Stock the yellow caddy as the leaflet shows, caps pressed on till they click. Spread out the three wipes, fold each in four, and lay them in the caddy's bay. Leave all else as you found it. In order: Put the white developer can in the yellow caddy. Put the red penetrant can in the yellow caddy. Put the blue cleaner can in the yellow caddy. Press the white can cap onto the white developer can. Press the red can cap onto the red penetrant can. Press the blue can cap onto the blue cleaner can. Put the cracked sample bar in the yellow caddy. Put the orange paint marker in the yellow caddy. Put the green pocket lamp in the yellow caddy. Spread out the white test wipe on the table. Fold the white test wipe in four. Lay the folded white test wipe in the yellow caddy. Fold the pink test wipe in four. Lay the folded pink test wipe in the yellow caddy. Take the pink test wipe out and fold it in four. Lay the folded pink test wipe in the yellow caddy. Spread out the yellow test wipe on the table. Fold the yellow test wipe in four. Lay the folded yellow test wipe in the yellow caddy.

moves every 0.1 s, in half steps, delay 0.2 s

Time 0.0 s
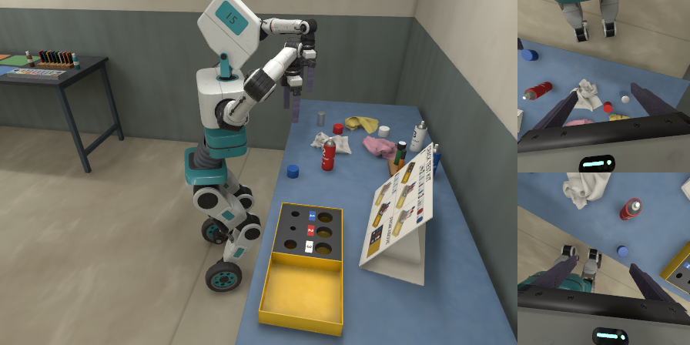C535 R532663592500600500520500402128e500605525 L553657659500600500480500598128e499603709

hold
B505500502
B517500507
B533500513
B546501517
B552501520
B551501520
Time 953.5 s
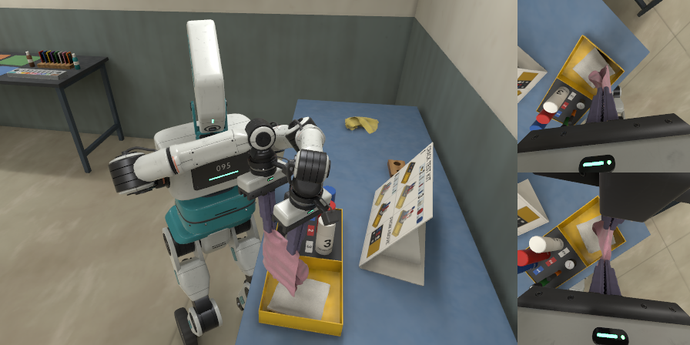C535 R507664421508599489420500440002e429613414 L521664403492599511420500440003e531619467

hold
hold
hold
hold
hold
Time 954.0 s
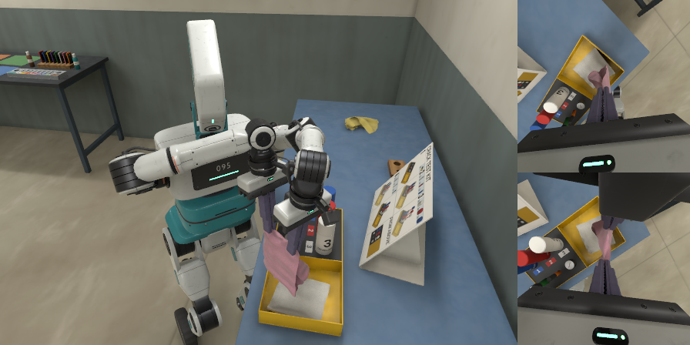C535 R507664421508599489420500440002e429613414 L521664403492599511420500440003e531619467

B500500499
B498500493
B495500483
B492500472
L496500500 B490500461
R497500501 L497500498 B488501451
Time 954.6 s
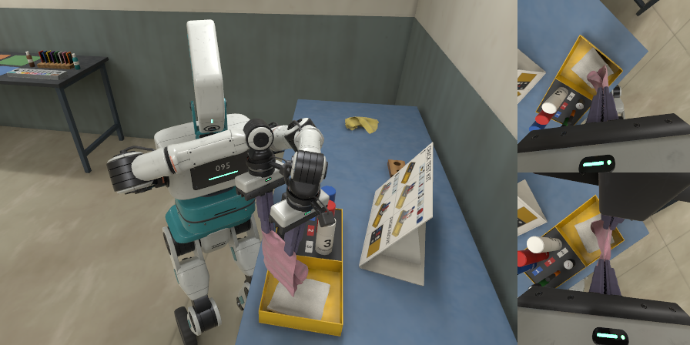C535 R503664421508599488418500443002e424613418 L516664402492599512418500443003e528619465

R496500500500502500500 B485501443
B483501436
B481501430
L498500499 B481501426
B480501423
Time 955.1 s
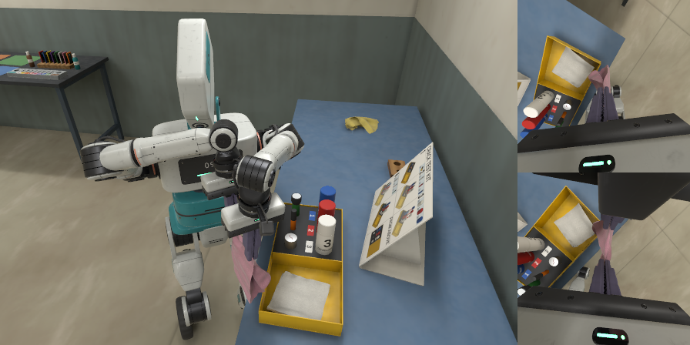C535 R479664420505599487408500462002e399613435 L488664399495599513408500462003e511620457

R500500500 B480502423
B480502424
B481501427
B482501432
B484501438
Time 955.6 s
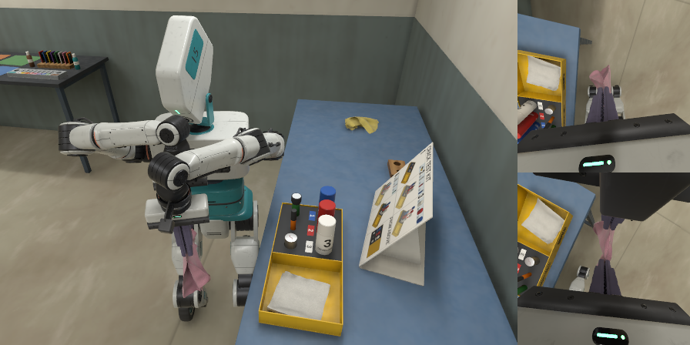C535 R447664427501599486400500490002e374613464 L449664404499599514401500490003e488620453

B486501446
B488501455
L501500498 B491500464
R503500499 L503500499 B494500475
B497500486
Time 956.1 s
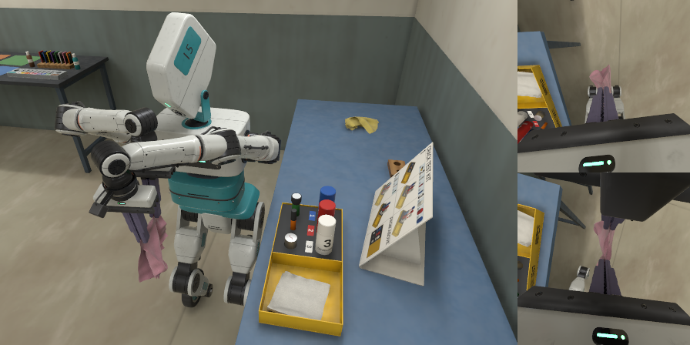C535 R427664437499599486400500510002e365613484 L424664414502599514400500510003e475620454

L504500498 B497500496
B491500500
R502500501 B480500501
B469500500
B459500500
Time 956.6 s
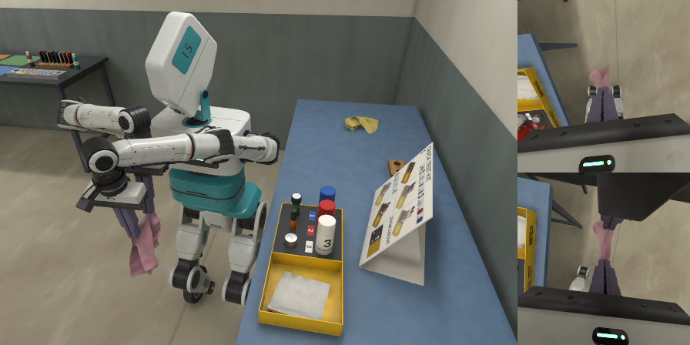C535 R423664442498599486401500515002e364613494 L420664419502599514401500515003e473619458

B450500500
B444500500
B439500500
B436500500
B434500500
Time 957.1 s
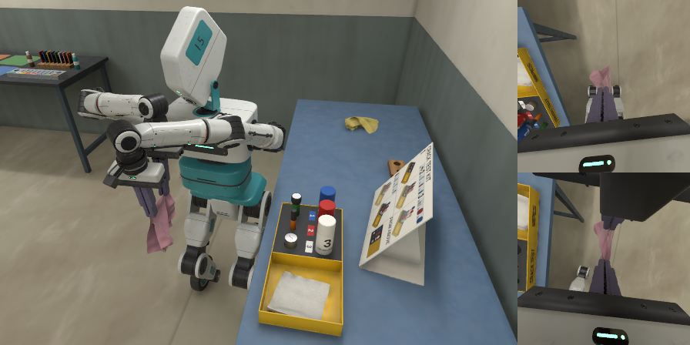C535 R431664467498599486401500515002e372613520 L427664444502599514401500515003e481619485

B435500500
B438500500
B442500500
B448500500
B456500501
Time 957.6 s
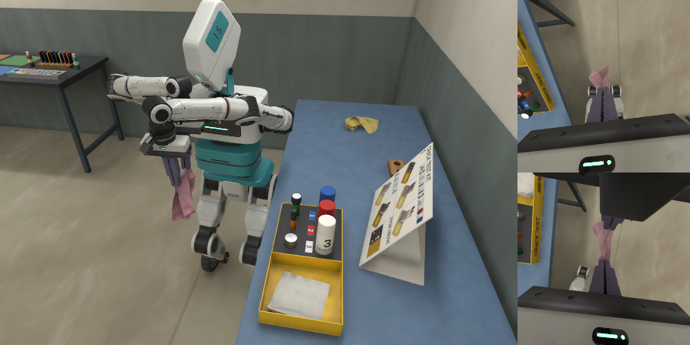C535 R441664501498599486401500515002e382613554 L437664479502599514401500515003e491619519

B466500501
B476500500
B486500499
B495500501
B500500505
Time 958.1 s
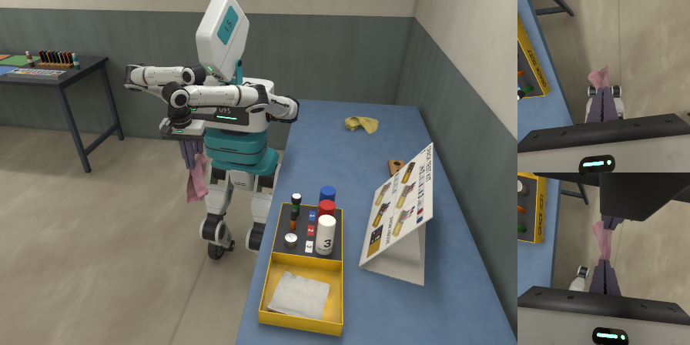C535 R446663520498599486401500515002e387613571 L443664498502599514401500514003e496619535

B501500511
B500500517
B499500523
B499500529
B500500535
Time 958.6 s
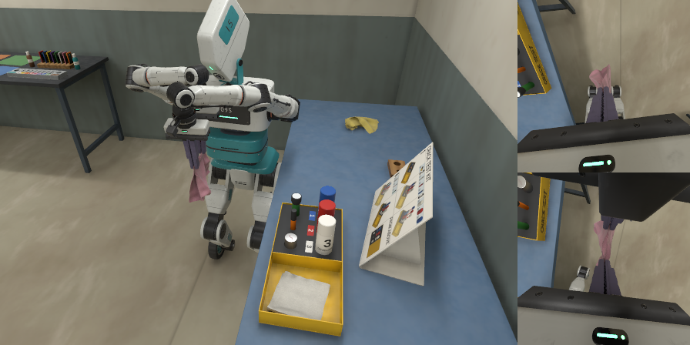C535 R450664519498599486401500511002e390613566 L448664497502599514401500511003e500619537

L503498499 B500500541
B500500547
R502500501 B500500552
R502500501501498498500 B500500556
B500500561
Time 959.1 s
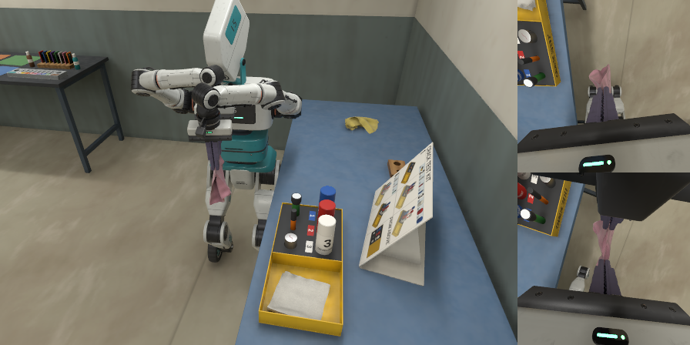C535 R467664517500599486400500495002e400613553 L468664494499599514400500495003e515619542

B500500565
R502500501 L503500499 B500500569
B500500572
B500500576
B500500578
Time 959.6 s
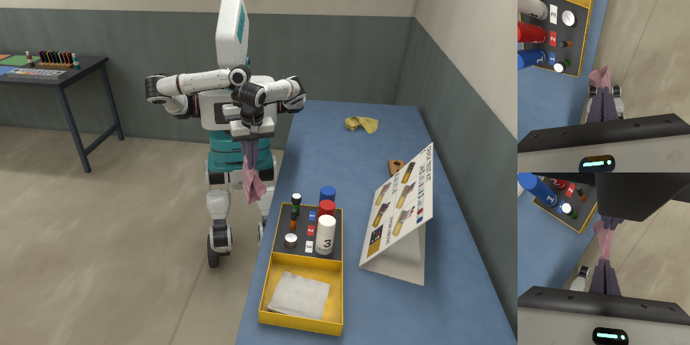C535 R494664518505599487405500470002e420613536 L500664496496599513404500471003e534619555

B500500580
B500500582
B500500583
L500500500500498500500 B500500583
B500500583
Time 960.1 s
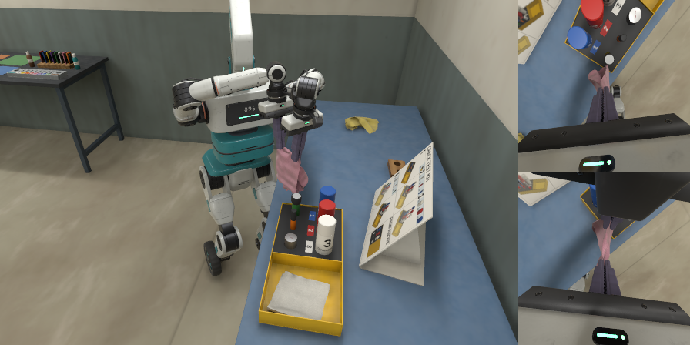C535 R525664529508599489418500443002e450613524 L538664510492599512418500443003e552619576

B500500584
B500500583
B500500581
B500500579
B500500578
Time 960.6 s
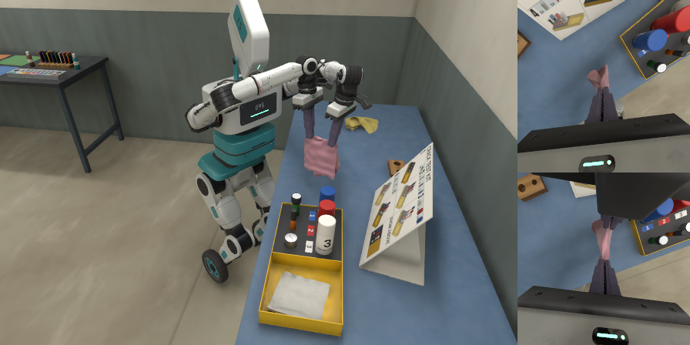C535 R552664550511599492440500420002e482613521 L570664536488599508441500420003e563619603

B500500575
B500500572
B500500569
B500500565
B500500560
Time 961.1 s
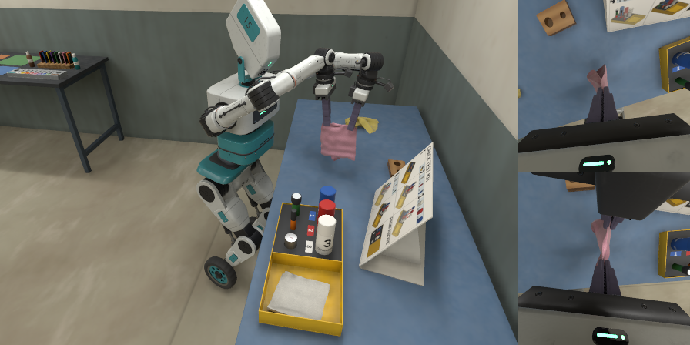C535 R570664575513599496466500406002e511613528 L591664567487599504466500406003e565619629

B500500555
B500500551
B500500546
L498500499 B500500540
B500500534
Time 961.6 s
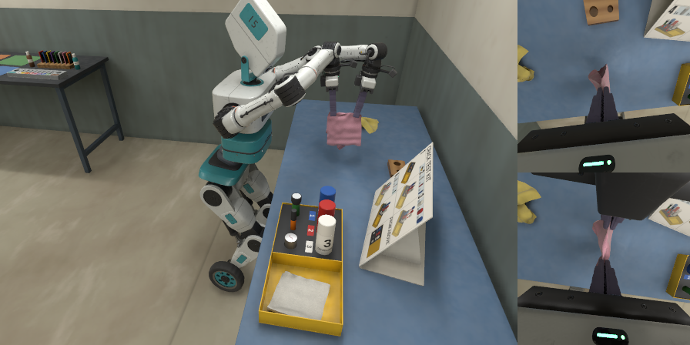C535 R578664597514599499487500401002e530613537 L601664594486599501487500401003e562619648

B500500529
B500500523
R499500497 B500500516
L499500497 B500500510
hold
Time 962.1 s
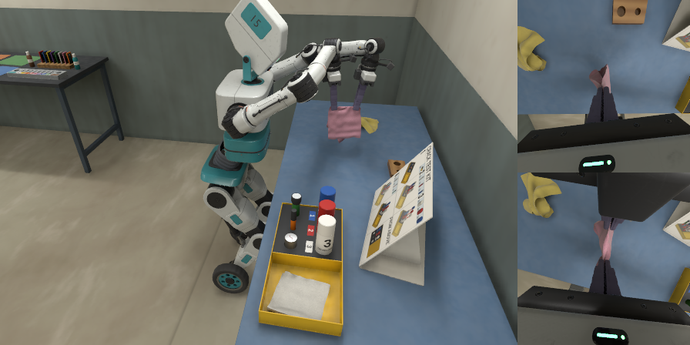C535 R580664609514599500499500400002e538613543 L603664608486599500499500400002e559619657

L501500498
hold
hold
hold
hold
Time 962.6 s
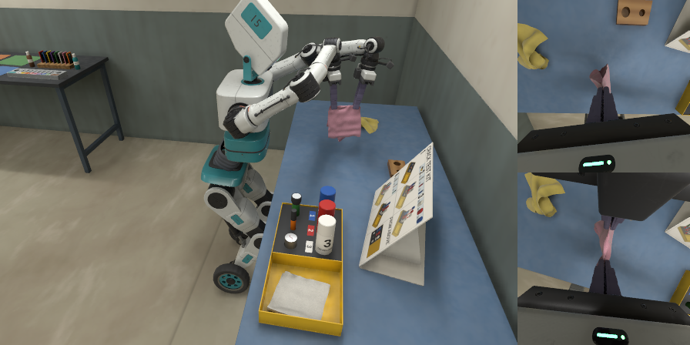C535 R580664610514599500500500400002e539613543 L603664609486599500500500400002e559619657

hold
hold
hold
hold
hold
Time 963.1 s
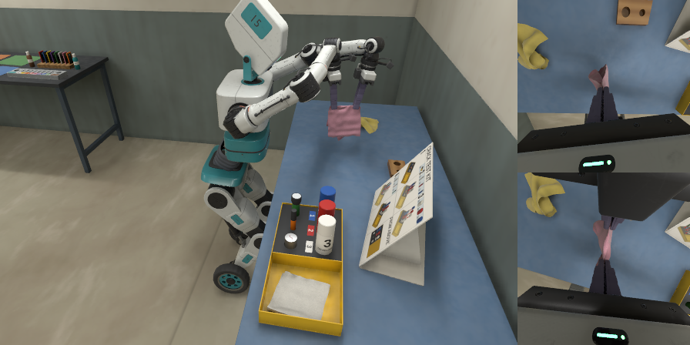C535 R580664610514599500500500400002e539613543 L603664610486599500500500400002e559619657

hold
hold
hold
hold
hold
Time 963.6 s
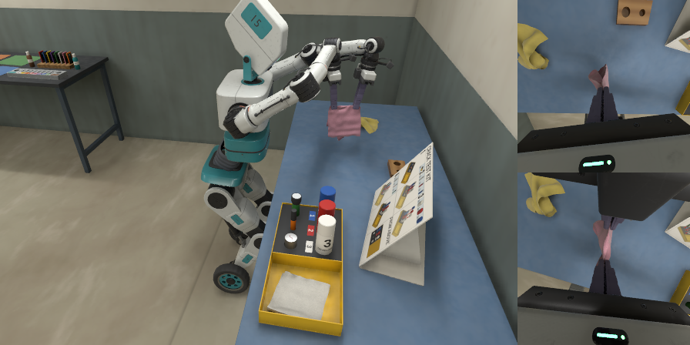C535 R580664610514599500500500400002e539613543 L603664610486599500500500400002e559619657

hold
hold
hold
hold
hold
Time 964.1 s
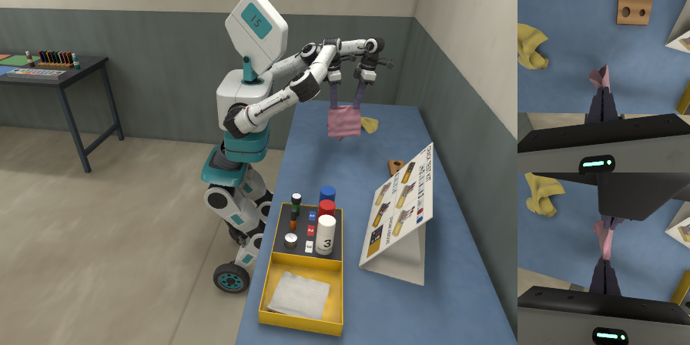C535 R580664610514599500500500400002e539613543 L603664610486599500500500400002e559619657

hold
hold
hold
R494504506502500501500 L494504506503500499500
R488510516504502500500 L487510514503502499500
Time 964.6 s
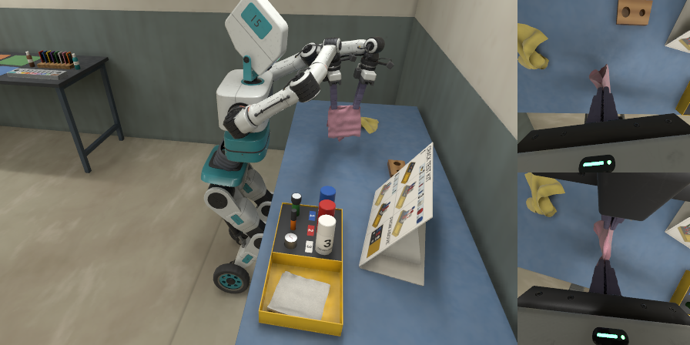C535 R580664610514599500500500400002e539613543 L603664610486599500500500400002e559619657

R478516529505504499500 L479516525505504499500
R471522538508506498500 L471522534509506501500
R465526544512506500500 L465524540512506500500
R464528546512506500500 L464526542512506500500
R461530547512506500500 L463528543510506499500
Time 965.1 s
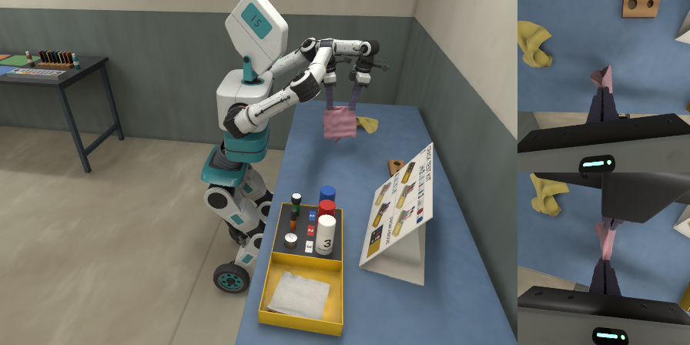C535 R575668617515599505496506400002e540614544 L598668616487599506496506400003e559614669

R461530547512506500500 L461530542510506499500
R466528538512506500500 L465528535512506500500
R471528530509506501500 L471528525509508501500
R474532517507506500500e499500497 L475532511506508501500
R477534507506506501500 L478534501506506501500
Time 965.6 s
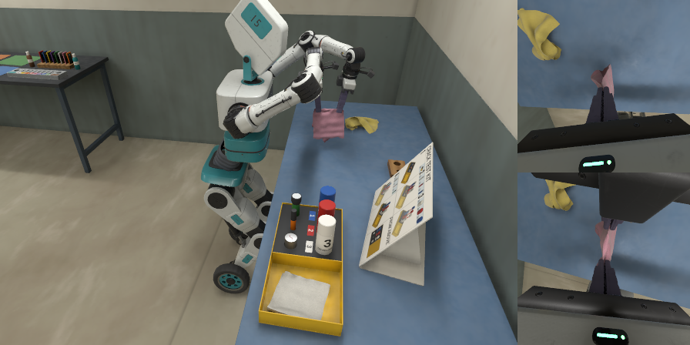C535 R565676628517598514490516402002e541615545 L588676626489598517490516402003e558611680

R482532499506506501500 L480532495504506500500
R485530494503506502500 L483530490503506499500
R484528488 L486528485502504501500
R485526482499504502500 L487526479499502502500
R488522472 L489522471497502501500
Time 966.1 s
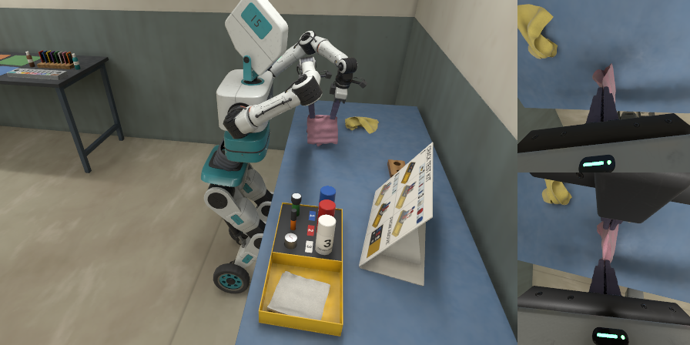C535 R560685629517597517485520403002e541617542 L582685626490597522484520403003e559613679

R491520467497502501500 L490518466497502501500
R491518464495500501500 L491518464496500500500
R491518464495500501500 L492518465496500500500e500504477
R491518464495500501500 L491518464495500501500
R491518464e489500475 L492518463
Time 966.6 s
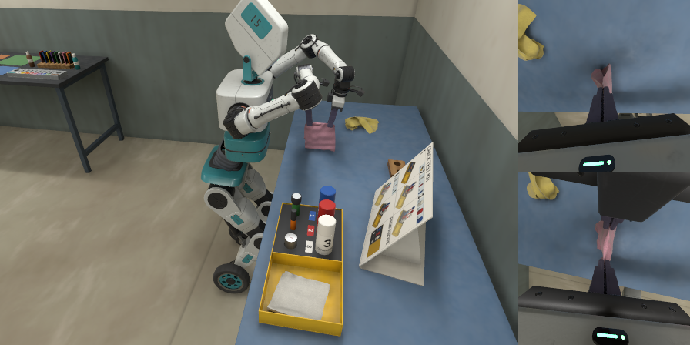C535 R557690621516598515483517403002e540619536 L579691617489598520483518403003e560615673

R492518465495500501500 L492518465496500500500
R494518466 L494518466495500501500
R498520468495500501500 L498520468495500501500
R499520469495500501500 L499520469495500501500
R499520469495500501500 L499520469496500500500
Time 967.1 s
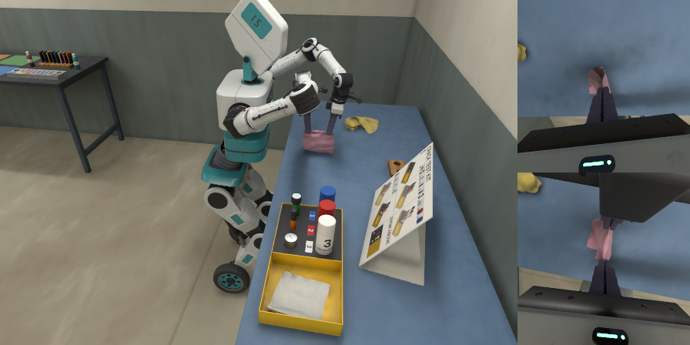C535 R555696611516598511483513402002e538620530 L577696608488598516483513402003e561618667

R499520469496500500500 L501520470496500500500
R499522469496500500500 L501520470496500500500
R501522470495500501500 L501520470494500499500
R502520473 L503522471495500501500
R505520475497500501500 L505522475495500501500
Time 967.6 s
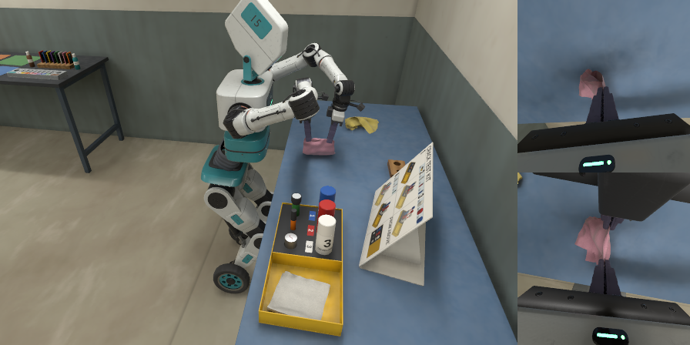C535 R555701603515599506483509402002e537623525 L577701599488599511482509402003e562622662

R507522476496500500500 L507520476
R508522479 L508522479
R507522481497500501500 L509522480497500501500
R508524479496500502500 L509522480496500500500
R509522480 L508522482496500500500
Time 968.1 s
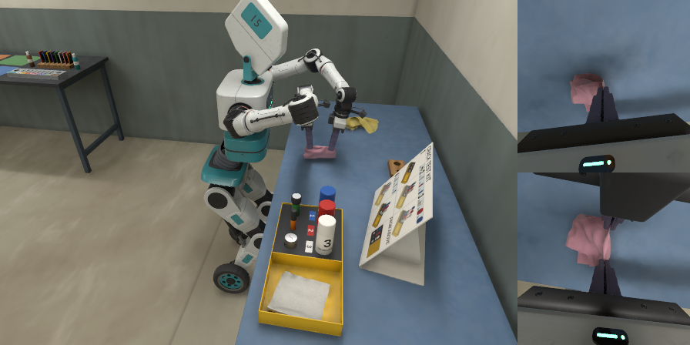C535 R556707597515599503483506402002e536627521 L579707593487599508482506402003e563628656

R508520482497500501500e497504494 L511522481
R508522482496500500500 L511522481497500501500
R509522480 L509524480
R509524480497500501500 L509522480497498498500
R508522482 L509522480496500500500
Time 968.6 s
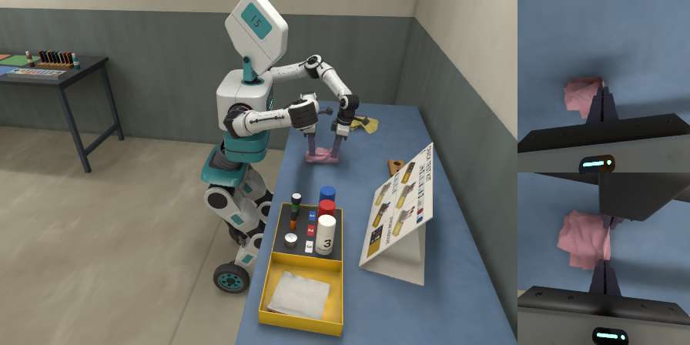C535 R559713592514599500483503401002e536628520 L581713588486599506482503402003e564632653

R507520483497500501500 L507520483496500500500
R506518485 L506518485
R504512489 L504512489
R504506493498502499500 L504506493
hold
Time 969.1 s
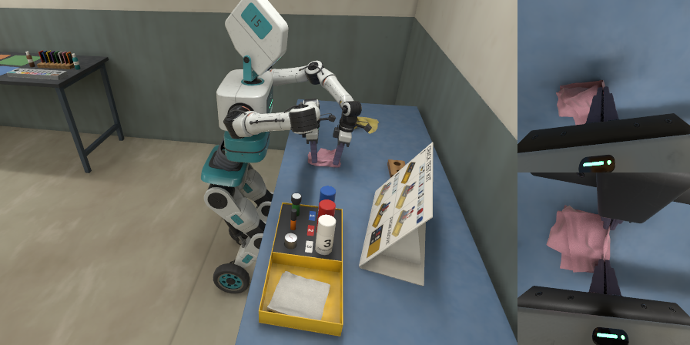C535 R561719587513599498483500401002e536632517 L583719583486599503483500402003e563638648

R500500500
hold
hold
R500500500500500500524 L500502500499500502524
hold
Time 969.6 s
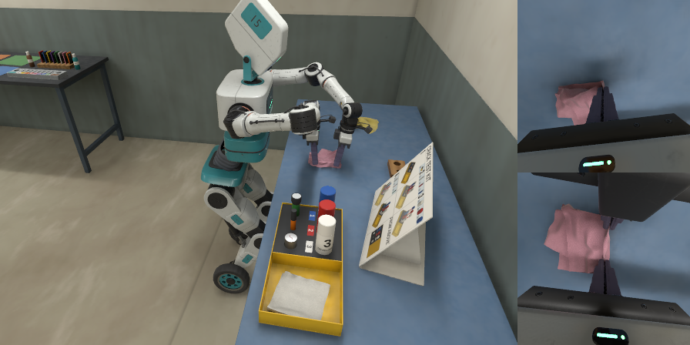C535 R561720586514599497482500402002e536632517 L584719582487599503483500402003e563639648

L499500497500500500500
R499500497
L500500500500500500497
R500500500 L500500500500500500490
L500500500500500500490
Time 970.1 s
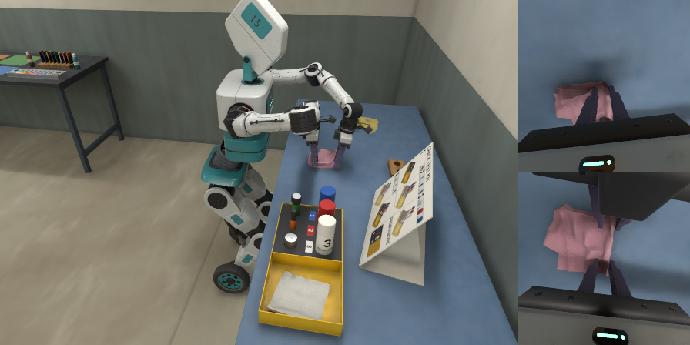C535 R561720586514599497482500402026e536632517 L584720582486599502483500402027e563639648

L500500500500500500490
L500500500500500500510
hold
hold
hold
hold
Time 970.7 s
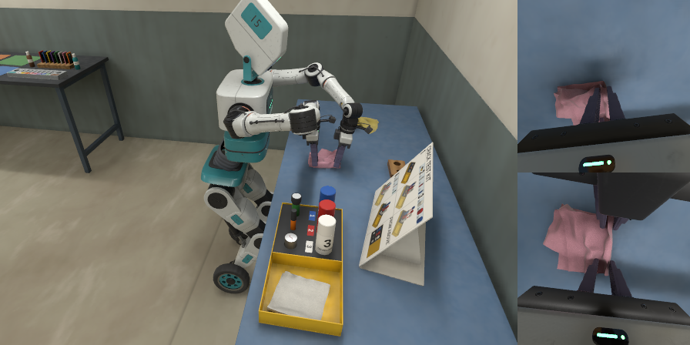C535 R561720586514599497482500402026e536632517 L584720582486599502483500402018e563639648

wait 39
R499500497 L499500497
hold
R499500497 L499500497
hold
hold
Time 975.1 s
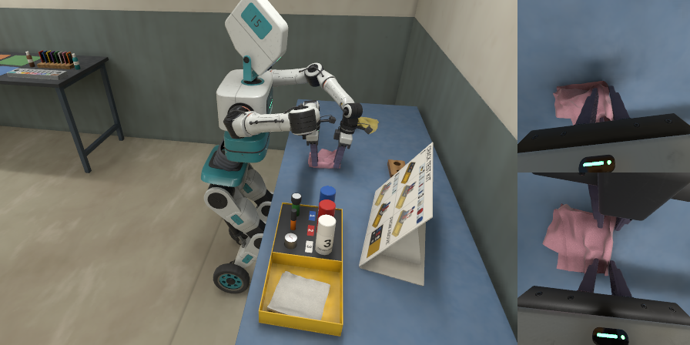C535 R561720585514599497482500402026e536632517 L584720582486599503483500402026e563639647

R500494500 L500494500
R501484498 L500484500
R501474498 L501472498
R498466499 L501464498
R498462499 L500462504
R498466499501502503510 L505464515500502500514
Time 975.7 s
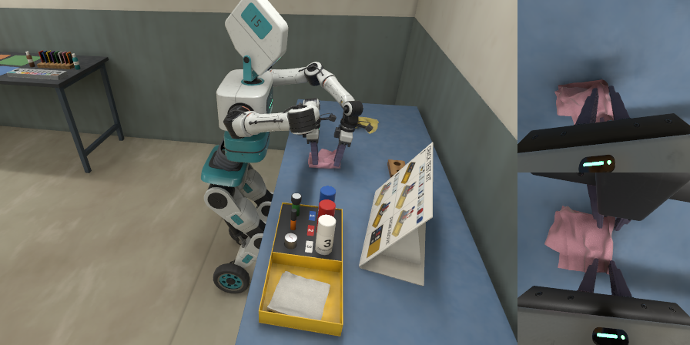C535 R561715585514599497482500402026e534630516 L584715581486599502483500401026e562637647

R496476502501506503500 L513470533
R495484504501510503500 L522478550500502500500
R493490508501512503500e501486510 L524484562500504500500
R495494509501512503500 L525486568500504500500
R495496509501512503500 L526486571502504501500e509482556
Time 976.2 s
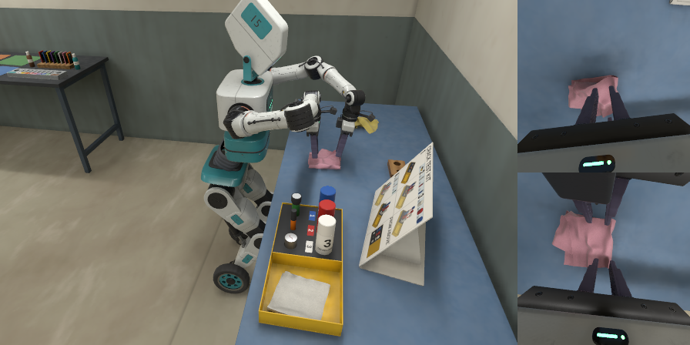C535 R560708585512599497477500403034e533627516 L587707590487599502481500402040e565631657

R493496508501512503500 L528488572502504501500e505484554
R493496508501514503500 L529488573500504500500e506486557
R492496509502514504500 L528488574500504500500
R492496509501514505500 L526486571502504501500
R493498508500516504500 L524488565502506501500
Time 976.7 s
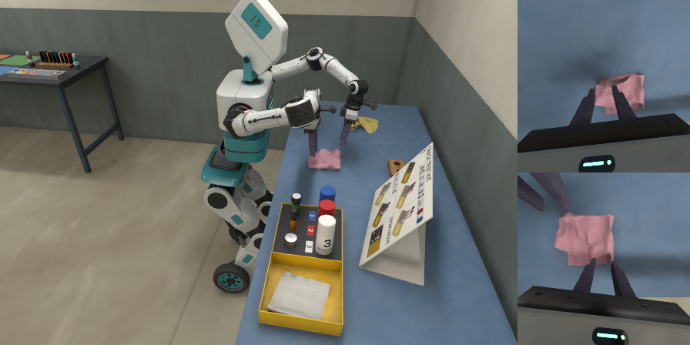C535 R558707587509600497466500406036e533625518 L594704607487599503477500403040e566627670

R498498508501520503500 L518494557500506500500
R499500509502524501500 L511498548501504498500
R499502509502530501500 L506500538501504498500
R499502509502532501500 L502500532501504498500
R502502508502534501500 L501502531499504497500
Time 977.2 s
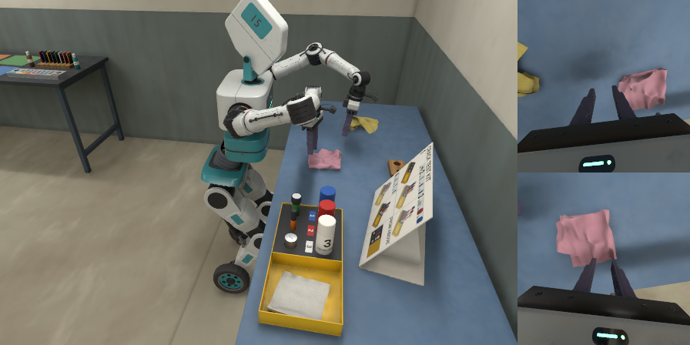C535 R557706590506600497448500415036e535624521 L600702625488599504473500404040e566626686

R502502508502534501500e501490510 L499502530499506497500
R501502510502534501500 L500502528498506499500
R503502511502534501500 L502502529498504499500
R501502510502532501500 L502502529499504497500
R501502510503532499500 L499502530501506498500
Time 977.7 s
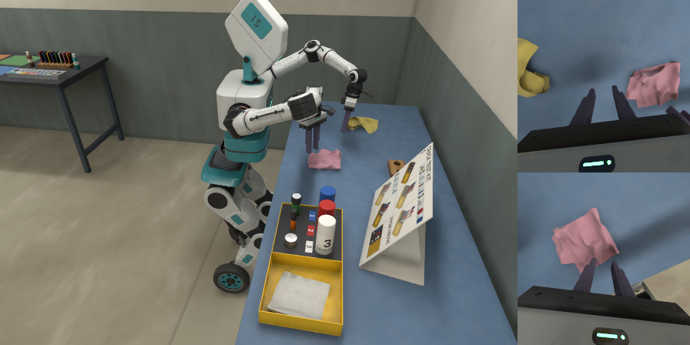C535 R558707593503600497423500436036e536622525 L600702633490599503468499405040e565625694

R502502508503534499500 L499502530501506498500
R502504508502534501500 L501502531499504497500
R501502510502532501500e500490512 L502502529499504497500e490494524
R501502510502532501500e500490512 L500502528498504499500e491494523
R501502510502534501500e501492510 L500502528498504499500
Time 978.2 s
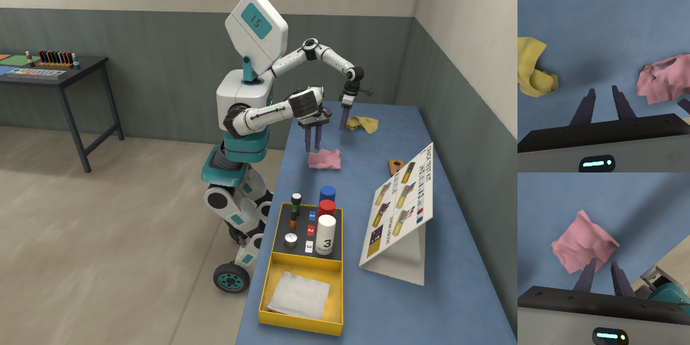C535 R558708595502600498407501464036e537621527 L600703642492600503464500407040e563624702

R503502511503534502500e502494508 L502502529499506497500
R504502509502532501500 L499502530
R502502508502532501500 L500502528501504498500
R501504510502534501500 L499504525501504498500
R502504508502534501500 L496504519499504497500
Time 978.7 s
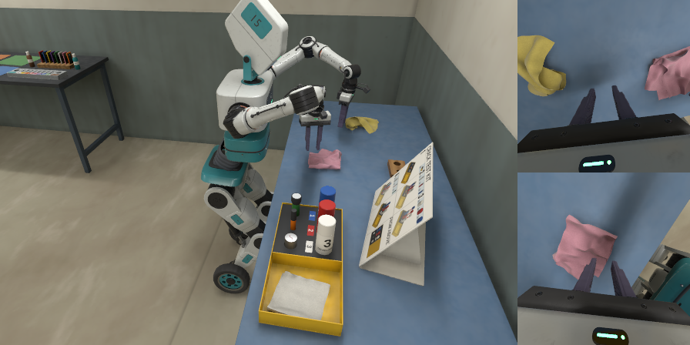C535 R559708598500600499400500495036e537619530 L600703650494600502460500408040e560624709

R501504505501534498500 L494502510498504499500
R501504505501534498500 L495502504
R501504505500532500500 L495502501500502500500
R503504506500534500500 L493502500499502497500
R503504506500534500500 L492502502499502497500
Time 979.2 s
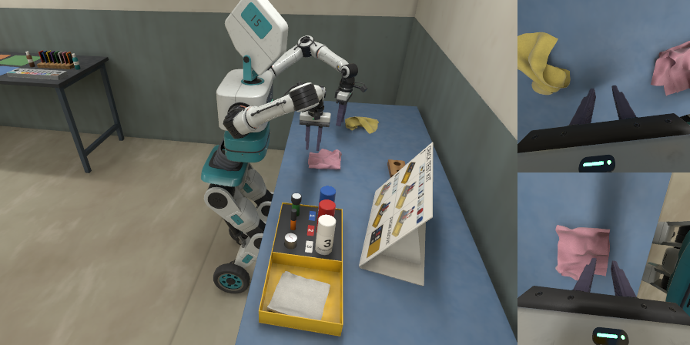C535 R559709600500600500403500525036e538618532 L599704653496600502457500410040e559625712

R501504505500534500500e496488514 L492502502500504500500
R501506505500534500500 L495502501500504500500
R501506505500532500500 L495502501
R501504505500532500500 L493502500499502497500
R501504505500534500500 L492502502
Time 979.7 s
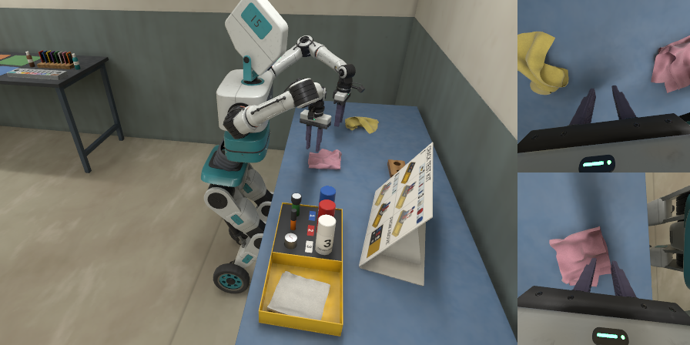C535 R560711602500600500418500557036e537615536 L597705653497600502454500411040e558625714

R501504505500534500500 L492502502498502499500
R503504506500532500500 L493504500
R503504506500532500500 L493502500500502500500
R501506505500534500500 L493502500500504500500
R501506505500534500500 L495502501499504497500
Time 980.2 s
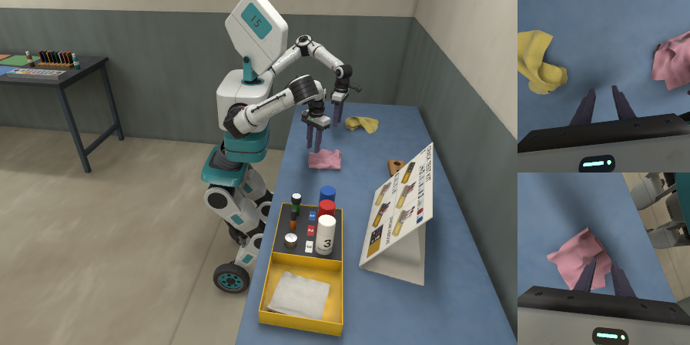C535 R560712603500600500440500580036e537613539 L595705654498600501453500412040e557625716

R501504505500532500500e495486516 L495502501
R502504504500530500500 L492502502
R502504504500526500500 L495502501500502500500
R501502503500518500500 L497502501
R499500502501510498500
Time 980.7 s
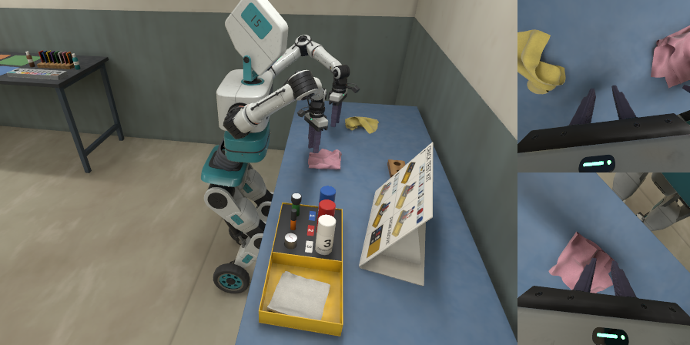C535 R561713605499600500468500595036e537611543 L593706654500600501451500413040e556625718

R500500500 L498500499498500499500
hold
L500500500500500500500
hold
R500502500
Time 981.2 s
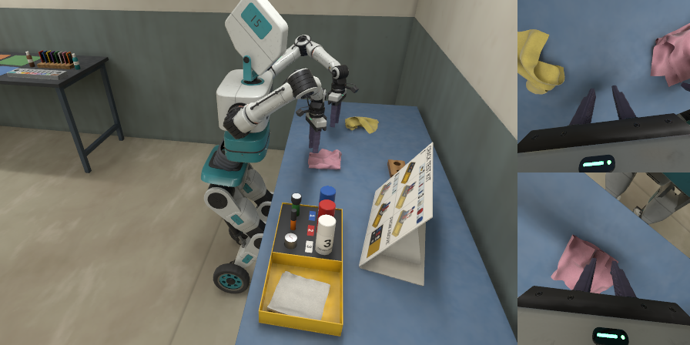C535 R561714605500600500474500597036e536610543 L593706654500600500450500413040e556625718

R500504500499502502500
R498508499499506502500
R498514499500512500500
R498520499501514498500
R498522499500516500500
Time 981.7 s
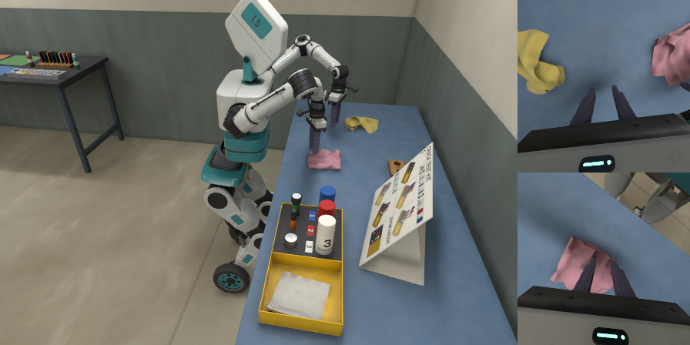C535 R561715605499600500479500598036e537611544 L593706654500600500450500413040e556625718

R497522498500518500503
R498522499500516500500
R498520499500514500500
R500512500500510500500
R498506499500506500500
